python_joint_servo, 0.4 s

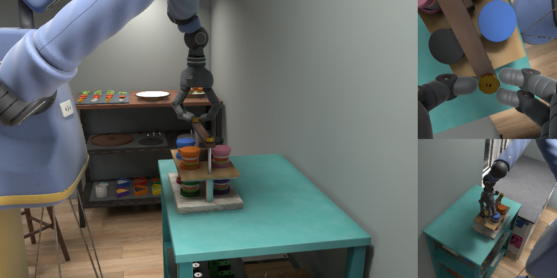R joints 130 15 -106 123 -65 29 41, 539 60 210, 0 -1 -100, -93 37 0, 25, tips 0 -24 159, 15 23 160, -15 23 160. Torso joints 615. Base. Camera 454 -1282 530, 9 96 -27, 100 -9 0
arm.servo_j([2.265, 0.268, -1.857, 2.155, -1.132, 0.510, 0.708])
arm.gripper.move(0.025)
arm.move_thumb(0.000, -0.024, 0.159)
arm.move_index(0.015, 0.023, 0.160)
arm.move_middle(-0.015, 0.023, 0.160)
torso.move(0.615)
base.move(0.000, 0.000, 0.000)

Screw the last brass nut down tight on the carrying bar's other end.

arm.servo_j([2.309, 0.254, -1.904, 2.161, -1.071, 0.516, -0.053])
arm.move_middle(-0.015, 0.024, 0.160)
